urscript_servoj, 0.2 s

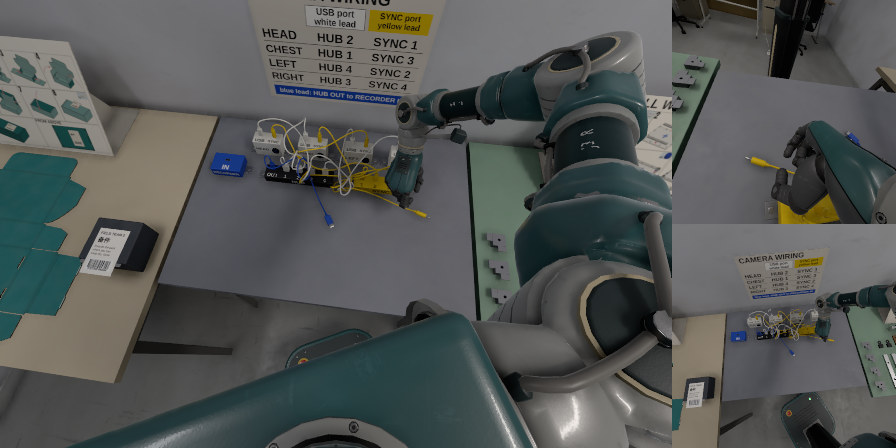R joints 78 47 -126 70 -59 72 68, 414 -336 64, -15 -33 -93, -62 76 -17, 8, tips 17 31 106, 18 63 108, 6 43 74, -10 40 66, -21 39 60. Torso joints 843. Base. Head -18 65. Camera 111 -24 741, 39 -13 -91, -31 -95 0
servoj([1.3674, 0.8275, -2.1965, 1.2182, -1.0321, 1.2511, 1.1891])
rq_move(235)
set_thumb([0.017, 0.031, 0.106])
set_index([0.018, 0.063, 0.108])
set_middle([0.006, 0.043, 0.074])
set_ring([-0.010, 0.040, 0.066])
set_little([-0.021, 0.039, 0.060])
set_torso([0.843])
set_base([0.000, 0.000, 0.0000])
set_head([-0.3165, 1.1423])

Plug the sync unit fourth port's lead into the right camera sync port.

servoj([1.3122, 0.7812, -2.1616, 1.1831, -1.1159, 1.3113, 1.2299])
set_index([0.018, 0.062, 0.107])
set_middle([0.006, 0.043, 0.075])
set_ring([-0.010, 0.040, 0.065])
set_base([0.000, 0.000, 0.0004])
